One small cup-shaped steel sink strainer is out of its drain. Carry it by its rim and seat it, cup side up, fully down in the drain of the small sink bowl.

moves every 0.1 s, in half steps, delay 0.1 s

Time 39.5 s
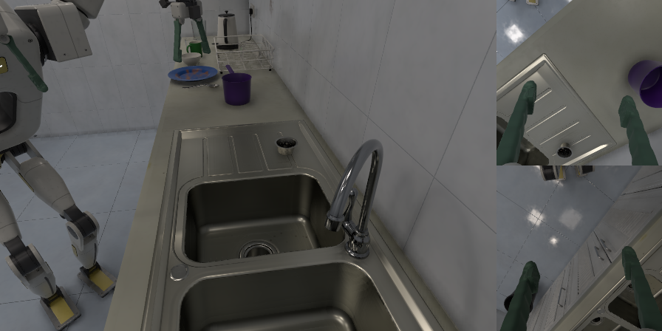C535 R369556402500600500561500580124e314477355 L449565518500600500561500580124e388476558

hold
L506502499492500499500
L514508499480498496500
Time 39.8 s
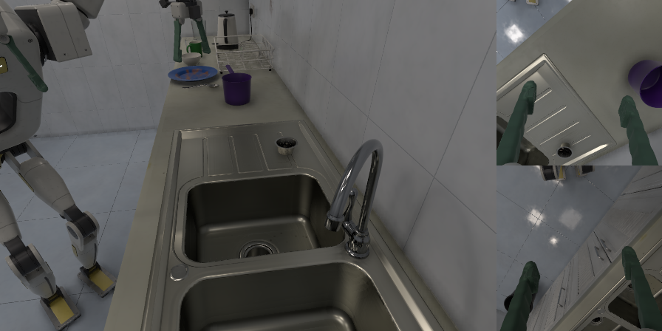C535 R369556402500600500561500580124e314477355 L450565518500600499561500580124e388476558

L521512498470498495500
L527514495467498492500
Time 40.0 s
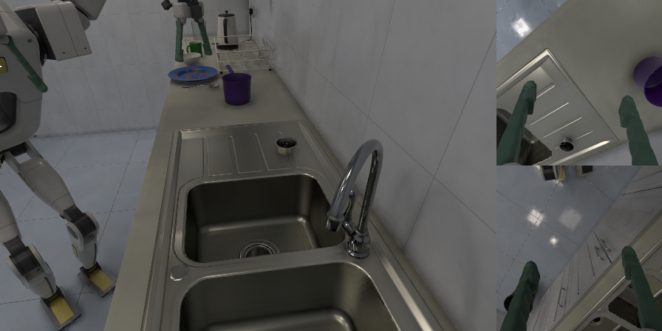C535 R369556402500600500561499580124e314477355 L451566517502600490560507580124e387479563

L530514493465498492500
L532514490463498491500
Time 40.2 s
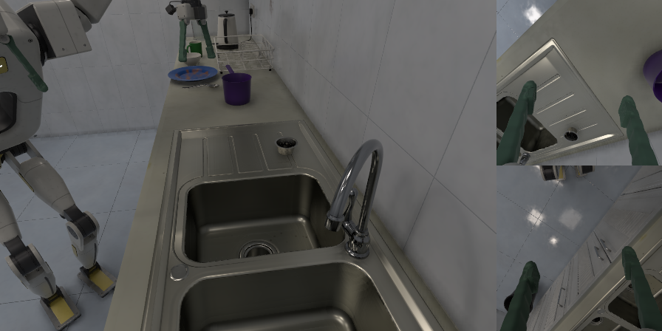C535 R369556402500600500561500580124e314477355 L455567517505597477560515579124e387487571

L535514486463498493500
L537516484463496493500
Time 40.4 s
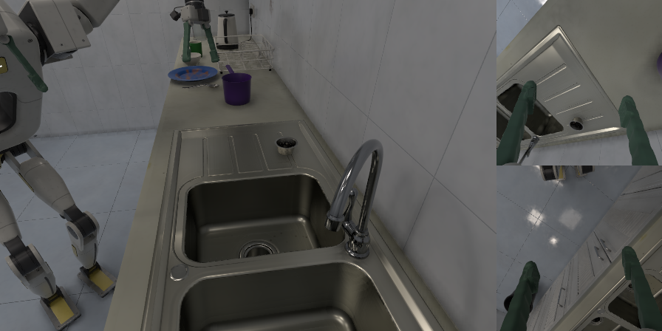C535 R369556402500600500561499580124e314477355 L458569515508593463560525576124e386496579

L540518479465496494500
L544518473465496494500
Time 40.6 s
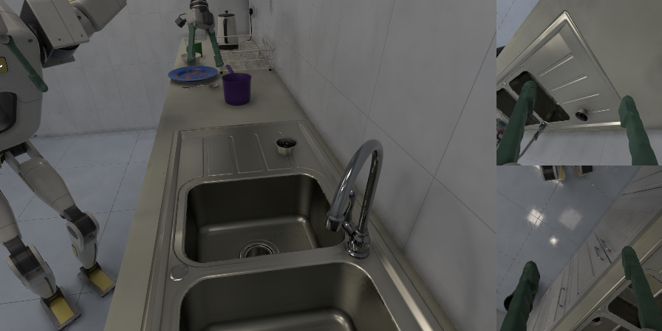C535 R369556402500600500561499580124e314477355 L462571514510586451559534573124e387506584

L547520468467496494500
L550522462469498494500
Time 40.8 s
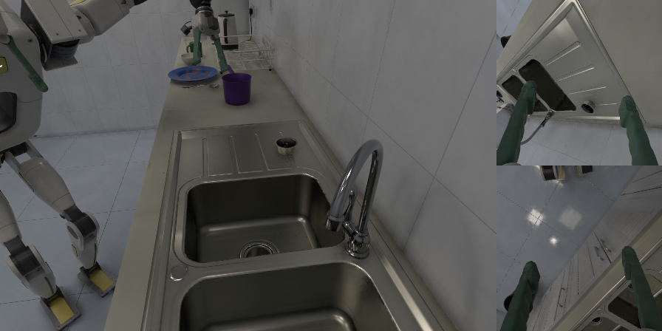C535 R369556402500600500561500580124e314477355 L467573511513579440559542568124e388515588

L555524457470498495500
L562524452470496495500
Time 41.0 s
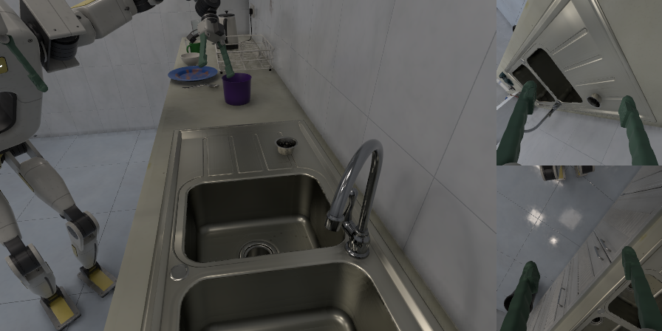C535 R369556402500600500561500580124e314477355 L473575506514571431560549563124e390522589

L567526447472496497500
L572528442476496498500
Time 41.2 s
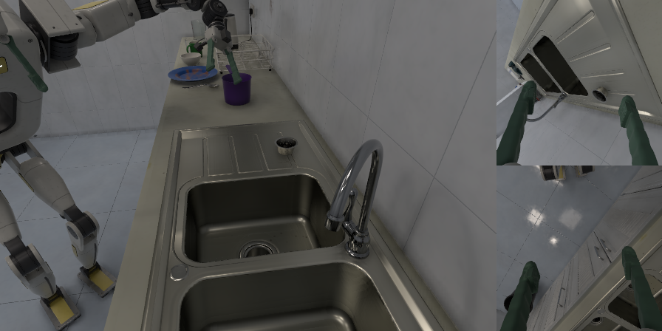C535 R369556402500600500561500580124e314477355 L480578501516563424560555558124e394528588

L578530441480496498500
L579528443482498501500
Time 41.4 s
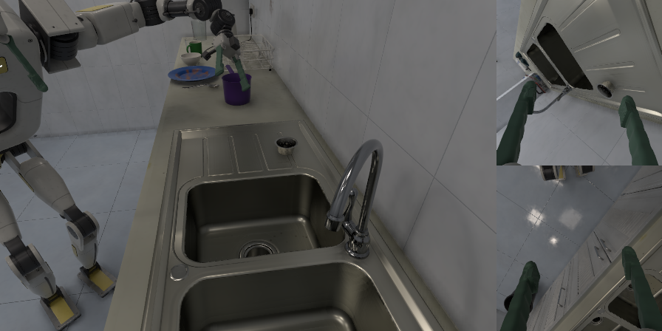C535 R369556402500600500561500580124e314477355 L488581494517556419560560554124e400535585

L581524446486498499500
L578520449492498501500
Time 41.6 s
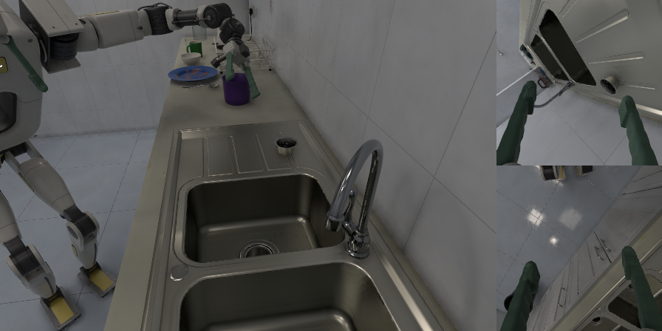C535 R369556402500600500561500580124e314477355 L497584488517550415559564549124e408543580

L569514456
L558508462502500500500
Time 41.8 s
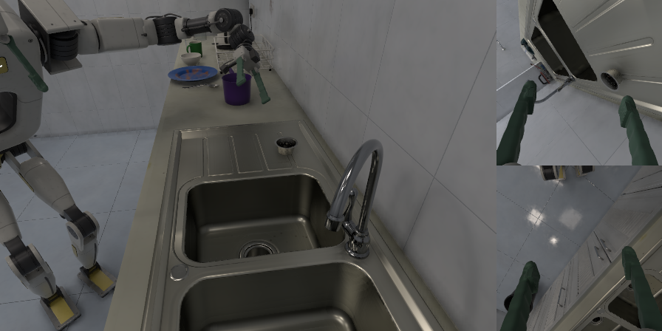C535 R369556402500600500561500580124e314477355 L505586483517548414559565548124e417552571

L551504469506500501500
L544498469510500500500
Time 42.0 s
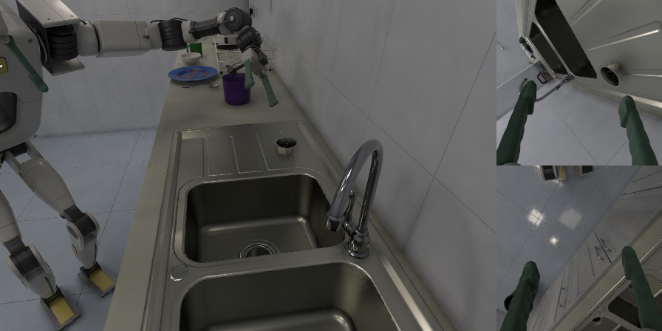C535 R369556402500600500561500580124e314477355 L511587479516549414559565548124e424555561

L542496471514500499496
L540492471519498497500
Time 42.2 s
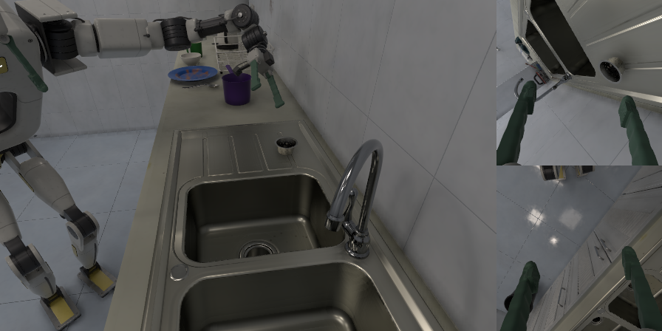C535 R369556402500600500561500579124e314477355 L516587475516552416559563550124e430552551

L538486468525498498492
L532482471529496497500e524432425
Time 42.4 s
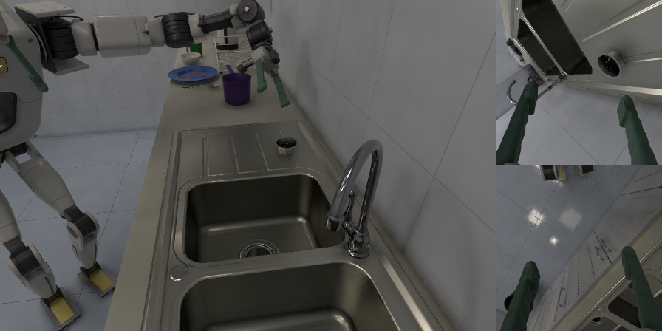C535 R369557402500600500561500579124e314477355 L520586472517558420559559555117e434547542

L527476472534494494496e510438447
L521478475534494492500e506448454
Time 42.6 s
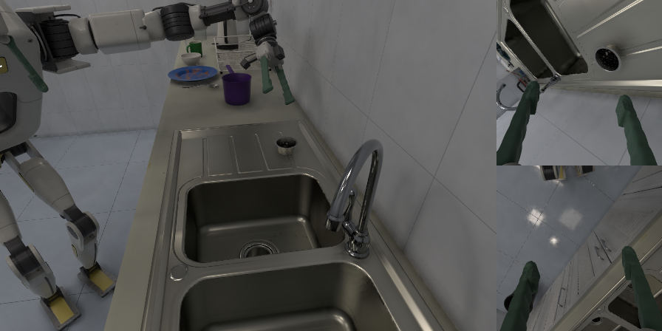C535 R369557402500600500561500580124e314477355 L523584469518566427559551562114e437539533

L519474475534494492496e504446454
L517476475534492490500e500450455
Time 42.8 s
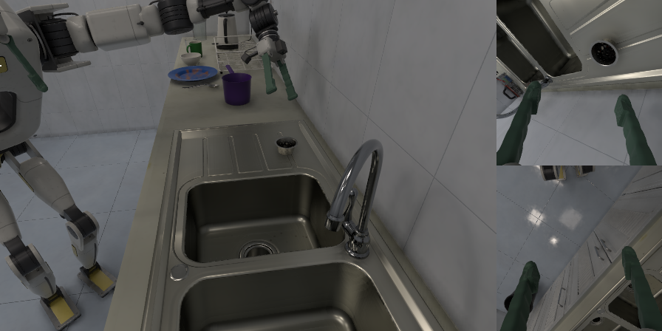C535 R369556402500600500561500579124e314477355 L525581466522574436560542569110e438533527

L515476474536492490496e500452453
L511474472535492488500e496454455
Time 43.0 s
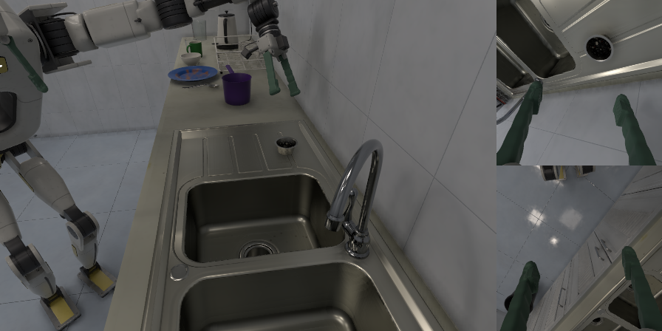C535 R369556402500600500561500580124e314477355 L527578463526581447559530575106e438528522

L508484479533490488496e495462460
L508478479529490487500e494466468
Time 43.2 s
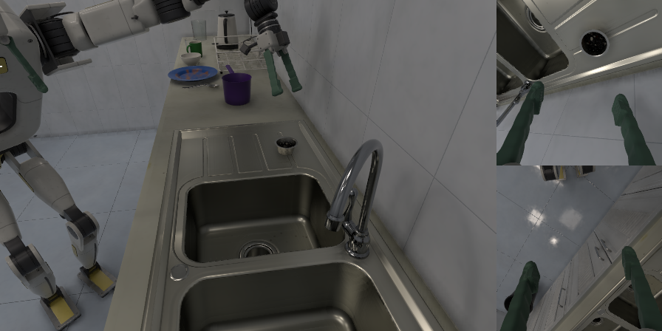C535 R369557402500600500561500580124e314478355 L528576461531586459558517580102e437523517

L503486482525492488500e493470474
L500492488516494491500
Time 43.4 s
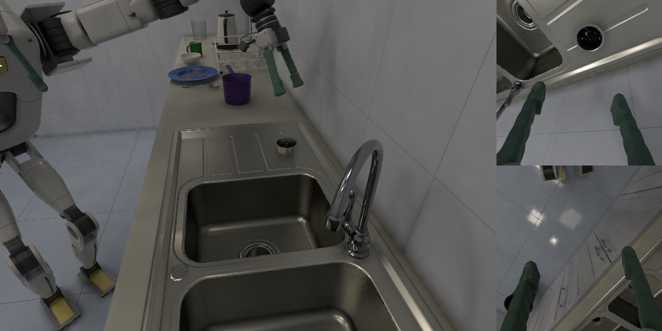C535 R369556402500600500561500580124e314477355 L529574458537588469555506583100e437519514

hold
hold
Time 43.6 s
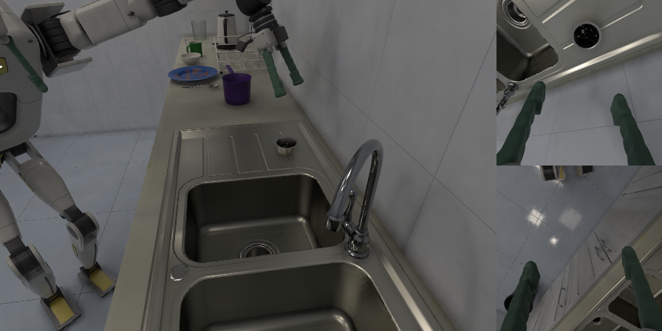C535 R369557402500600500561500580124e314478355 L529573457540588474554500584100e436517512

hold
hold
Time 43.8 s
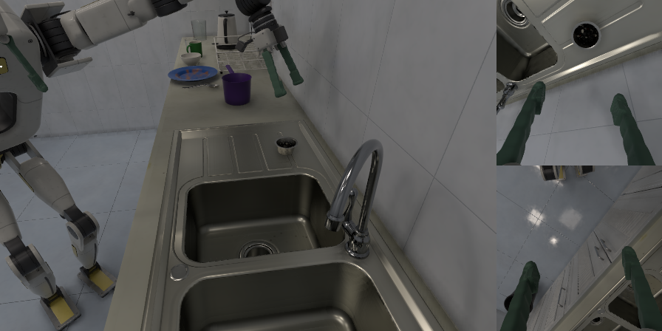C535 R369556402500600500561500579124e314477355 L529573457540588474553500585100e436517512

R500506498 L500506498e505512493
R500520498e505518495 L500520498502500500500e508530491
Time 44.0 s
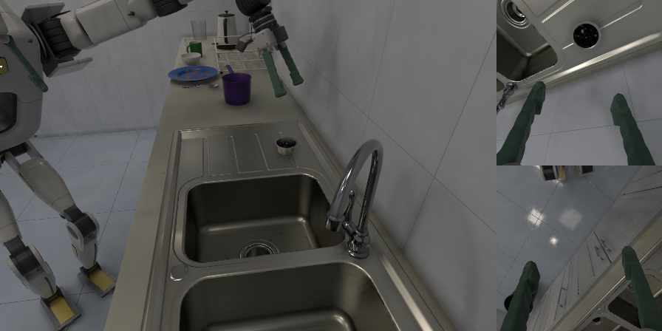C535 R369557402500600500561500580124e314477355 L529573457540588474554500584100e436517512

R502536498502500500500e508536489 L500538500e511550494
R505552497502500502500e513550486 L502548500e512564500
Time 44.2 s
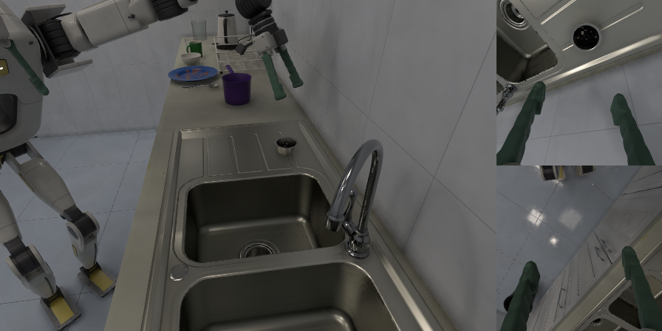C535 R369560402500600500561499580124e314479354 L529576457540588475554500584100e437520511

R507564495503500505500e519558485 L502558500500500502500e513570506
R507562497e519556485 L500552500e511564506
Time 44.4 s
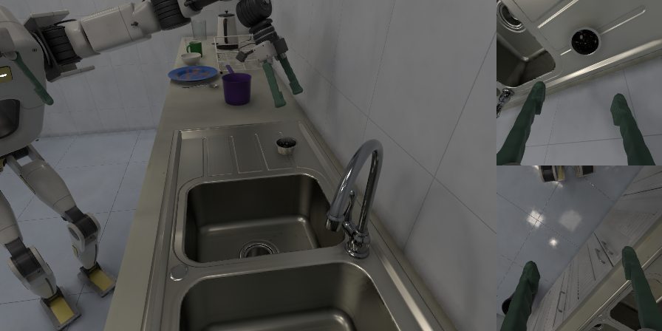C535 R370566402499600501561499580124e315485353 L529582457540588475554500584100e438527511

R505550497502500502500e512548488 L500540500e509552506
R505546497502500502500e510546490 L500536500e507544505
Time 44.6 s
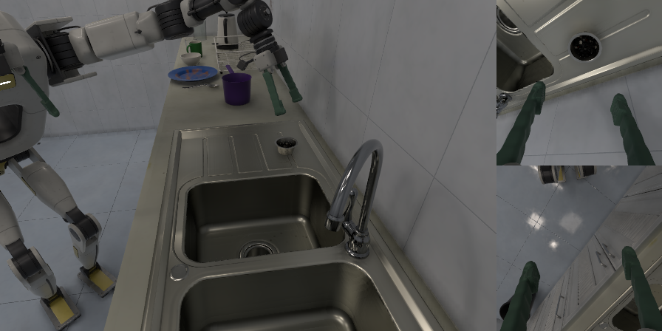C535 R371573401498600502561499580124e318491351 L529588457539589475553500584100e440534512

R505550495504500503500e512550488 L498540500e507542507
R507556495504500503500e515554486 L500542498e506542511
